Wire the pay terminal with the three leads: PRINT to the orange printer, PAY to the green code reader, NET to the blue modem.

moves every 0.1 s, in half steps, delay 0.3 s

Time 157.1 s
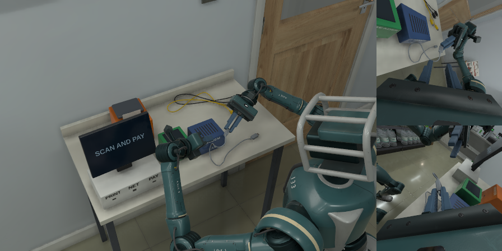C543 R525761517444543429423441526010e621772549 L509752497563544564563423491032e489778408

R499498498 L517512517
L509506507
L503502503
hold
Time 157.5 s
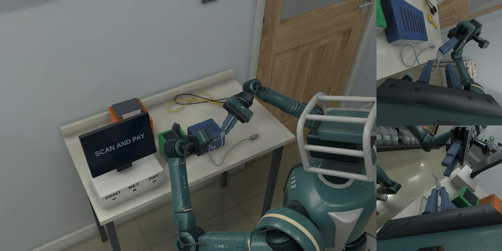C543 R523760515445542428424439523010e619773548 L516756504564543563561421491032e492780412

hold
hold
L507504506
L513508512
L518512521499502498500
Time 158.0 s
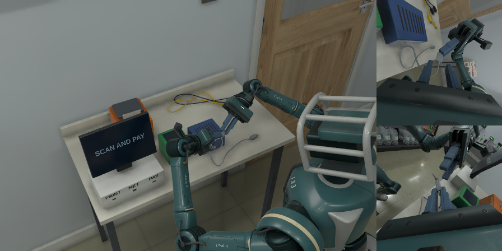C543 R523760515445542428424439523010e619773549 L517757505564543564561421491032e492780413

L522516526
L520514525
L515510518
L510508511
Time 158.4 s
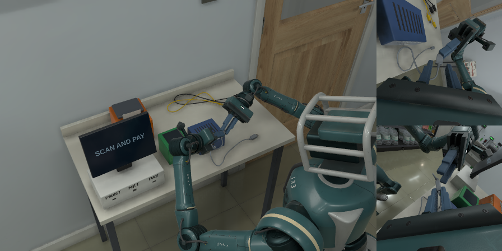C543 R523760515445542428424439523010e619773548 L521759509565542563561421490032e494781415

L509506507
hold
hold
L500500500500500500468
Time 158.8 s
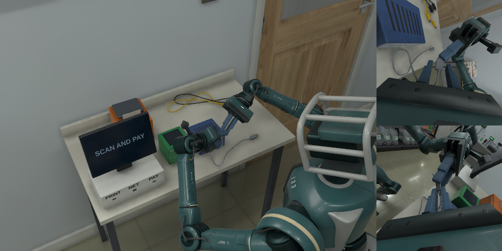C543 R523760515445542428424439523010e619773548 L523761512565542563561421491032e495782417

hold
hold
hold
hold
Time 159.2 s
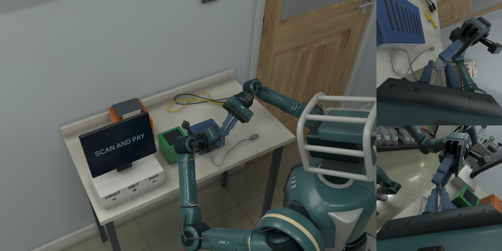C543 R523760515445542428424439523010e619773549 L524761512565542563561421491020e495782417

hold
hold
R500500500502500499500
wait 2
R500502500500500500520
hold
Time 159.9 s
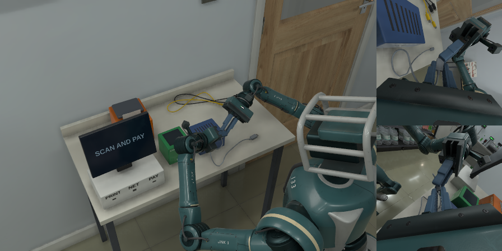C543 R523760515445542428424439523010e619772549 L523761512565542563560421490017e495782417

hold
hold
hold
hold
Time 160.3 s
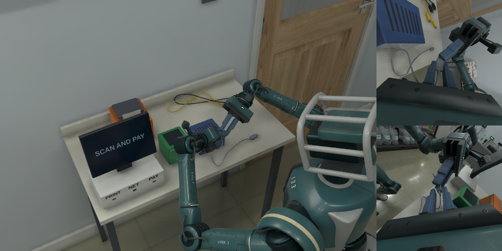C543 R523760515445542428424439523025e619773549 L524761512565542563561421491017e495782417

R501498502
R509492512
R517486523
R522476537498502501500 L497502499499498503500
R520468542497506497500 L494506496500496506500
